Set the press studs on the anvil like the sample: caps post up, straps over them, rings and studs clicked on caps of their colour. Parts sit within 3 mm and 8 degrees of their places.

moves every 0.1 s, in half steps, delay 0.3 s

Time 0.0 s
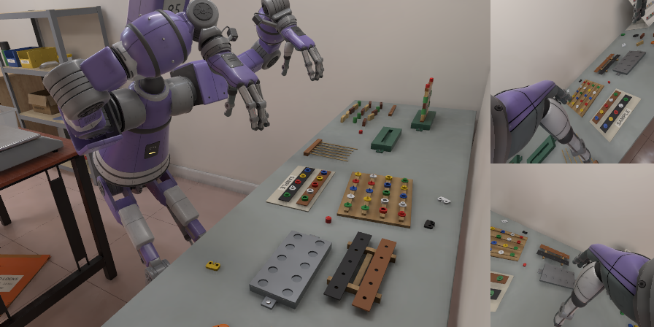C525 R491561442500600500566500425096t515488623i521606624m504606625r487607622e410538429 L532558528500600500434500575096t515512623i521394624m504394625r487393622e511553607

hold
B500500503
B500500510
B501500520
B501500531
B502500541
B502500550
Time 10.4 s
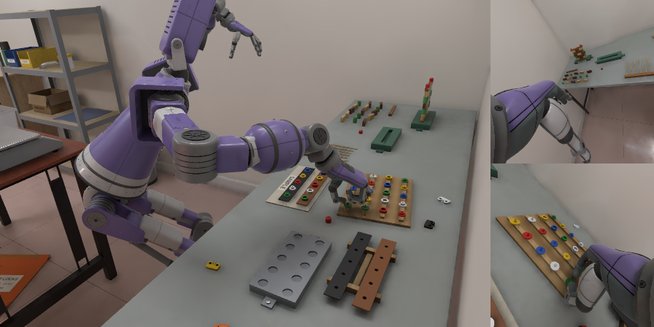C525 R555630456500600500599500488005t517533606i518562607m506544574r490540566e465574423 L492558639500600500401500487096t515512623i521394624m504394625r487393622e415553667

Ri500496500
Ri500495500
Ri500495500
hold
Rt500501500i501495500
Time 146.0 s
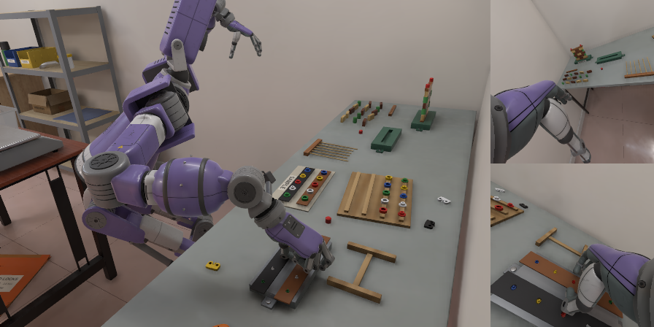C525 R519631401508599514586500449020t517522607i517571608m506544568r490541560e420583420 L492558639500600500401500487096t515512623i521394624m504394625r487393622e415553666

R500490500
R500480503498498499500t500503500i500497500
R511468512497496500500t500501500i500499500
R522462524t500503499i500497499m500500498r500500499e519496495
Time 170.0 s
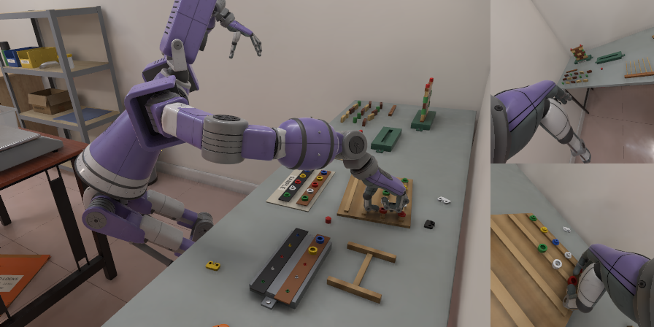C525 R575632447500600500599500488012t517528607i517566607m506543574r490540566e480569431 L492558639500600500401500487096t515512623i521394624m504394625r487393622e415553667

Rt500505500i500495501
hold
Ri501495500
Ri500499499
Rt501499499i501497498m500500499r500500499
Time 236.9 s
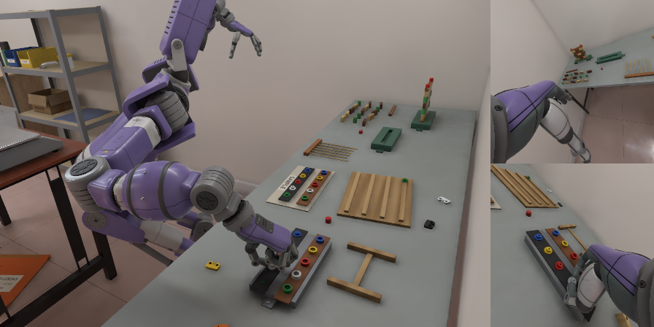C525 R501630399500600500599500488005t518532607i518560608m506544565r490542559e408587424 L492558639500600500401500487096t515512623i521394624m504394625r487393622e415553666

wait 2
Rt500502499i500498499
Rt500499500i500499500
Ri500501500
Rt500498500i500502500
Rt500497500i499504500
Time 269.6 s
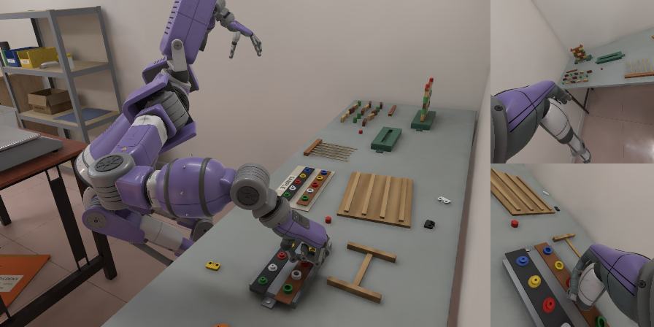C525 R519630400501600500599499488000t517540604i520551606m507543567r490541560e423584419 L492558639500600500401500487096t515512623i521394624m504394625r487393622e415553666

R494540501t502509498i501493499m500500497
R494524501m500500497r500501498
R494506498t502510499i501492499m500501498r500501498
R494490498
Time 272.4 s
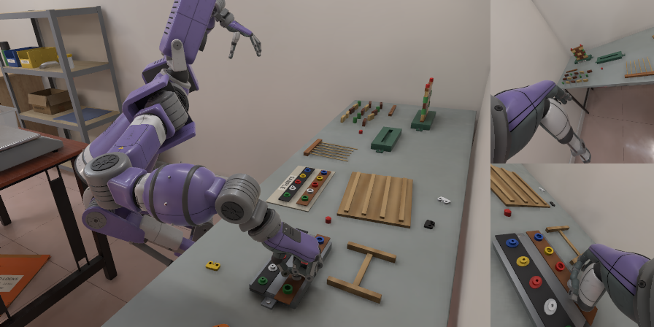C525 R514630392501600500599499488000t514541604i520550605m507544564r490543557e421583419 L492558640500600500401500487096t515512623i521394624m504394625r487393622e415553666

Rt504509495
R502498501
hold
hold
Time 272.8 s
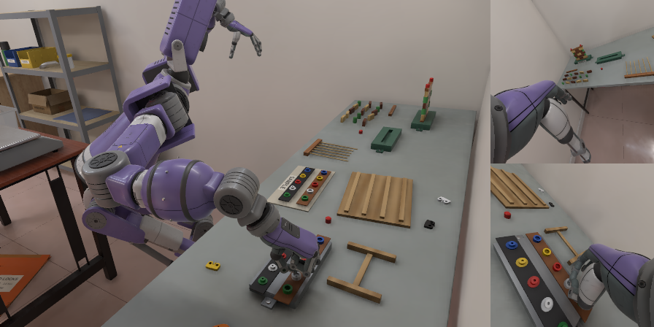C525 R513627391500600500599500488000t515541606i520550607m507545563r490543556e420582419 L492558639500600500401500487096t515512623i521394624m504394625r487393622e415553666

Rt504507496i501494496m500501498r500501499
Rt503501499i500499499r500501498
Ri500500499m500500501r500500501
Rt503501499m500499504r500498503
R497498495m500498505r500498504
R493498489t501501499r500499503
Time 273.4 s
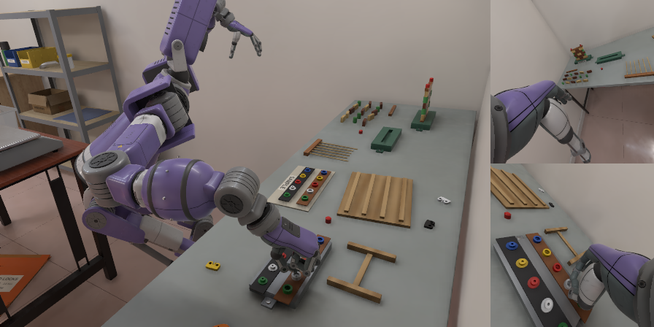C525 R513627391500600500599500488000t515541606i520550607m507546562r490544555e420582419 L492558639500600500401500487096t515512623i521394624m504394625r487393622e415553666

R485498477m500499502r500499502
R478496464r500500502
R475500461m500500501
R482508469r500500501
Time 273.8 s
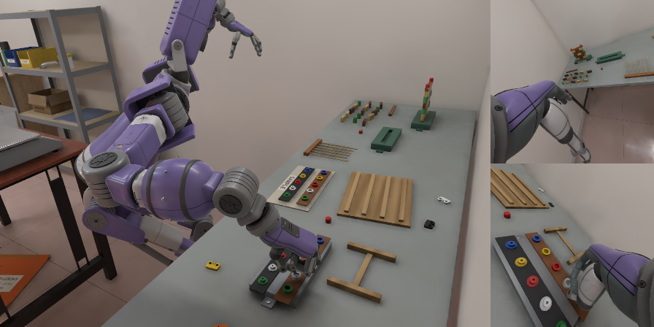C525 R512627390500600500599500488000t516540606i520551607m507544567r490542559e420582419 L492558639500600500401500487096t515512623i521394624m504394625r487393622e415553666

R488514480
R495518491
R498524499
R499530502e497514503
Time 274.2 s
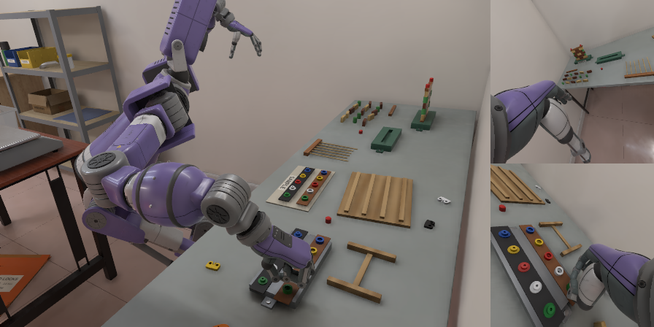C525 R508627383500600500599500488000t516540605i520551607m507544568r490542560e420583420 L492558639500600500401500487096t515512623i521394624m504394625r487393622e415553666

R499536502t502504499i501497499m500500501
R497542500t502507498i501494498m500500499r500500499
R496544499t503509497i501493498m500501498r500501498
Rm500500497r500501497
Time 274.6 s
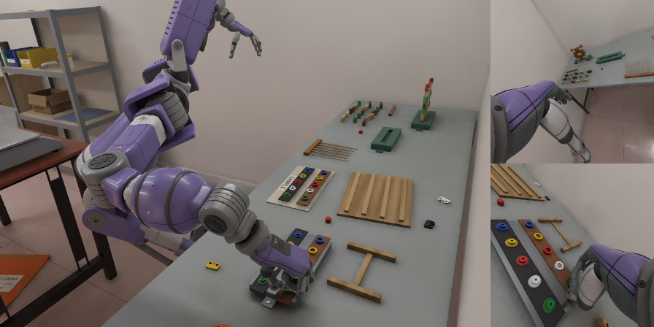C525 R508630383501600500599499488000t516540604i520551606m507544568r490541561e420584420 L492558640500600500401500487096t515512623i521394624m504394625r487393622e415553666

R493530499t503509499m500500497
R493512496i501492499m500500497r500501498
R493494496m500501498r500501498
R495482496
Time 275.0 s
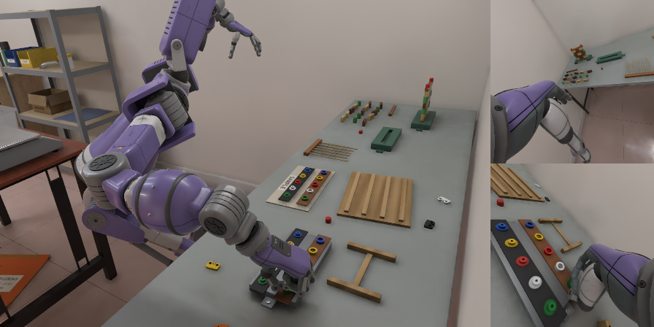C525 R508630383502600500599498488000t515540602i520551604m507544566r490542558e420584420 L492558640500600500401500487096t515512623i521394624m504394625r487393622e415553666

R497480497t504509496i501492496m500501499
R499486502i501492495
hold
hold
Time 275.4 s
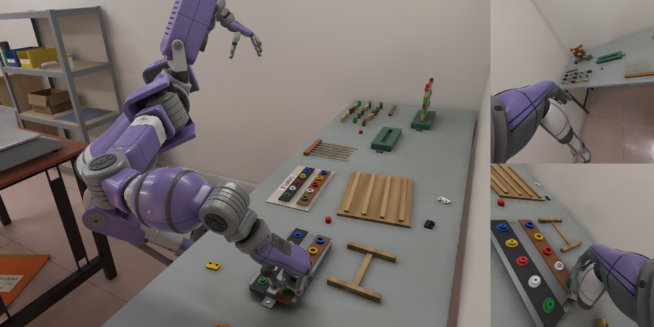C525 R508628382500600500599500488000t515541606i520550607m507545563r490543556e420583420 L492558639500600500401500487096t515512623i521394624m504394625r487393622e415553666

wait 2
Rt504506497i501495497m500500499r500501498
Rt503501499i500499499r500500499
Ri501500499m500499502r500499502
R500492500t503501499m500499504r500498504
R500480500t502501499m500499504
R496464502t500494504i499507504m500499504r500499504
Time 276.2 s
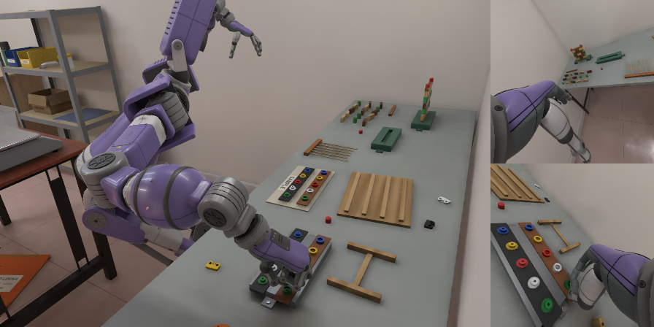C525 R507627382500600500599500488000t516540606i519551607m507545562r490543555e420583420 L492558639500600500401500487096t515512623i521394624m504394625r487393622e415553666

R491450505t498481508i497521508m499500506r500499505
R470440514t497471509i496532508m499499507r500498507e476502506
R451436521t498478505i496527505m500500506r500499505e463506510
R434442529t499485502e447508516
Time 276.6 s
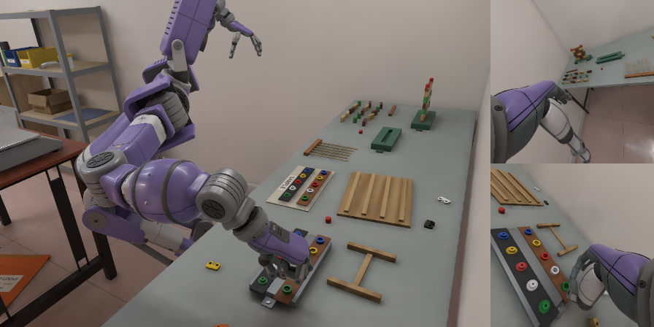C525 R507621383500600500599500488000t516538608i520555609m507544567r490542560e419582420 L492558639500600500401500487096t515512623i521394624m504394625r487393622e415553666

R429454532i499505500r500500501e441508521
R433466530m500500501
R441474527t501499500i500499500
R452480523
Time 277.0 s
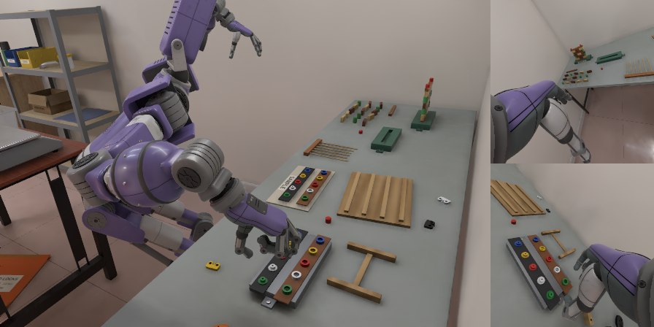C525 R495608388500600500599500488039t514510615i515585616m507543574r490540566e409583423 L492558639500600500401500487096t515512623i521394624m504394625r487393622e415553666

R462484518
R475488511
R484494507
R493498505
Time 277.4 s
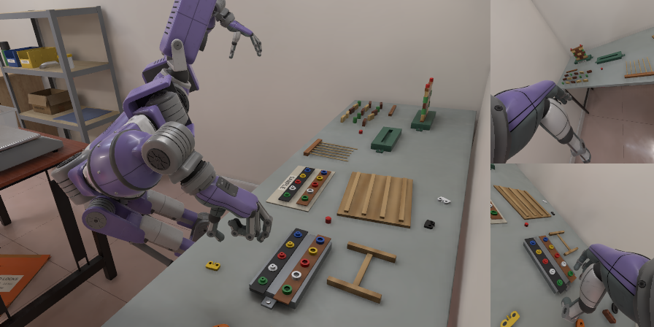C525 R485604393500600500599500488040t515509615i515584616m506543574r490540566e402584426 L492558639500600500401500487096t515512623i521394624m504394625r487393622e415553666

hold
hold
hold
hold
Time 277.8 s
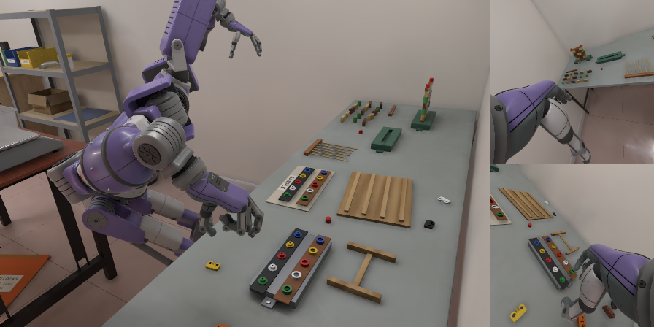C525 R482603394500600500599500488040t515509615i515584616m506543574r490540566e399584427 L492558639500600500401500487096t515512623i521394624m504394625r487393622e415553666

hold
hold
hold
hold
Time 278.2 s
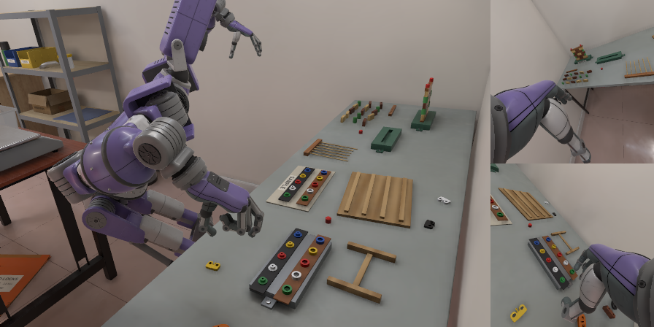C525 R482603394500600500599500488040t515509615i515584616m506543574r490540566e399584427 L492558639500600500401500487096t515512623i521394624m504394625r487393622e415553666

hold
hold
hold
hold
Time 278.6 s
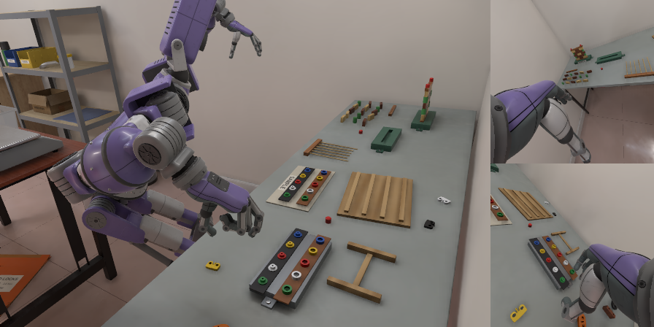C525 R482603394500600500599500488040t515509615i515584616m506543574r490540566e399584427 L492558639500600500401500487096t515512623i521394624m504394625r487393622e415553666

done
